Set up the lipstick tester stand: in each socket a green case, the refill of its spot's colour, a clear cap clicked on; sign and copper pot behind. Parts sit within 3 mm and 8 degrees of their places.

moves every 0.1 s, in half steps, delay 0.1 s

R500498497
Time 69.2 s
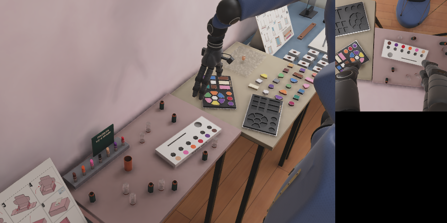C541 R553733559500600500444500417152t500408677i515590678m485590678e657621579

hold
R503496497
hold
R504494499
R504494502501502502500
R505494503
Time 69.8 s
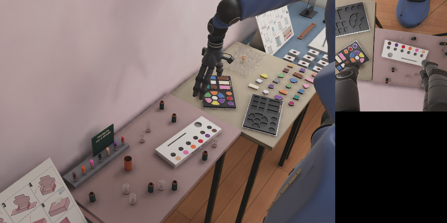C541 R553733560500600500444500417152t500408677i515590678m485590678e659621579

R508494503500502500500
R510492505500504500500e513500500
R510490505e517498499
R511490507501504502500e520500499
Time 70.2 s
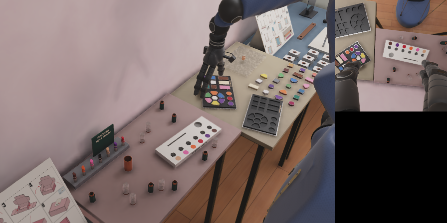C541 R555732561499600500442499418152t500408677i515590678m485590678e661620579

R513490510501504502500e521504500
R515490511501504502500e524504501
R516488510501504502500e526504499
R516488510501506502500e527504501
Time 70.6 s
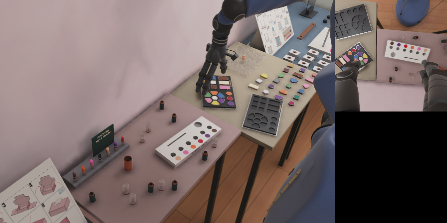C541 R557731564498600500440499420152t500408677i515590678m485590678e665620578

R518488511500506503500e528506499
R519488513500506503500e531504500
R522488513498506501500e531506500
R522486513501506502500e531506500
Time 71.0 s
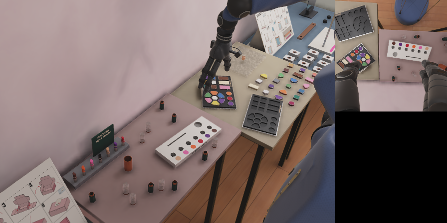C541 R561729567496600500437497423152t500408677i515590678m485590678e672621578

R522488513501506502500e533508498
R524488513500508503500e537508497
R524486513500508503500e539508496
R526488515500508503500e540510498
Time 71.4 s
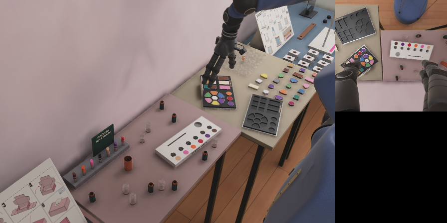C541 R565727570495600500433496426152t500408677i515590678m485590678e678621577

R527488514500506503500e540512498
R527488514500508503500e541512499
R527488514498508504500e543514498
R529490512498508504500e541516496
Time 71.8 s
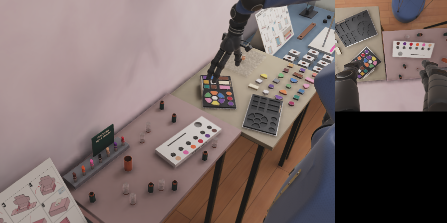C541 R572724574492600499429494430152t500408677i515590678m485590678e689623576

R529490512498508504500e541518496
R529492509498508504500e543520498
R529492509497508503500e544522499
R529492509498508504500e543522498
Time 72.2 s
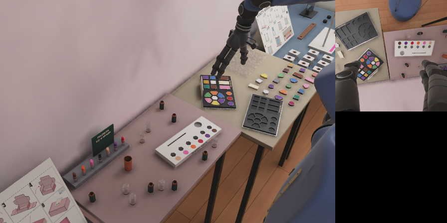C541 R577723577489599498426490434152t500408677i515590678m485590678e696626575

R529494509497508505500e544526496
R531496508495508504500e544526496
R529498507495508504500e543528498
R526498506497508505500e543530498
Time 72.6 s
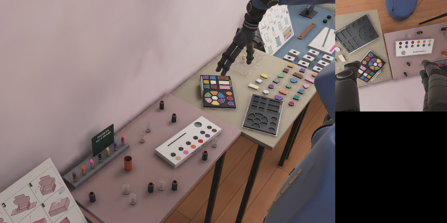C541 R583723580485599496423486438152t500408677i515590678m485590678e705630574

R525498505497508505500e543534498
R527500504494508505500e541536499
R525500502494506505500e538536499
R523502502494506505500e540538500
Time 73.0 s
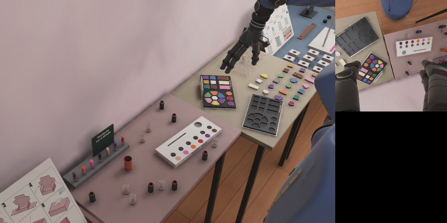C541 R589723581480598493420479444152t500408677i515590678m485590678e716638573

R521504500494506505500e537540500
R520504499494506505500e535544501
R517506496495506507500e535546501
R515506495495504507500e534548503
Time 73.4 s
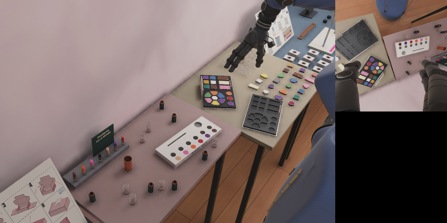C541 R593724582475596489418473449152t500408677i515590678m485590678e723646573

R513506494492504506500e529548504
R512508492492504506500e527550504
R509510492492504506500e525552505
R507510489492502506500e521552506
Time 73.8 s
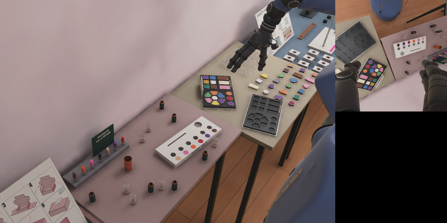C541 R596727581470594485418466453152t500408677i515590678m485590678e729655573

R502510487492502506500
R500510487492502506500
R498510486492500506500
R497510484491500505500
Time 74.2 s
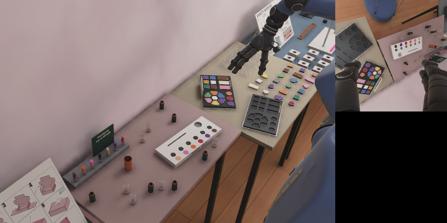C541 R596729579466592481419461456152t500408677i515590678m485590678e732663574

R493508482491500505500
R490508482492498506500e505548509
R489508481492498506500e502554512
R487508479492498506500e499552511
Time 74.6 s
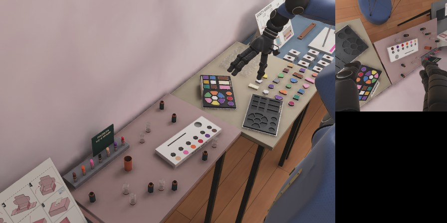C541 R594732576461588474422454458152t500408677i515590678m485590678e733676577

R485508479494498505500e496546511
R482506479494496505500e493538511
R479506476491496505500e492540512
R478502474491496505500e491532511
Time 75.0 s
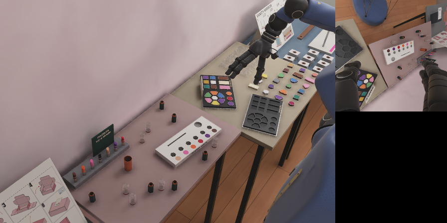C541 R591734572458585469425448459152t500408677i515590678m485590678e731687580

R478504474494494505500e488530510
R477502473494494505500e485528510
R475500471494494505500e486528512
R475500471495494504500
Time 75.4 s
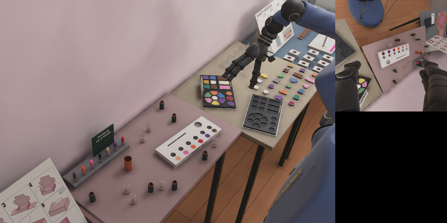C541 R586735566457582462428444459152t500408677i515590678m485590678e727695584

R475498471495494504500
R474498470495492504500
R473496468495492504500
R473496468495492504500e475520514
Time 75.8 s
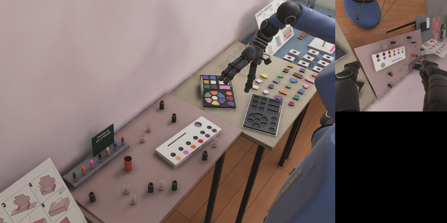C541 R581735561457579458432440457152t500408677i515590678m485590678e721701588

R473496468497492503500
R473494468497492503500
R471492467497490503500
R473490468498490501500e473496515
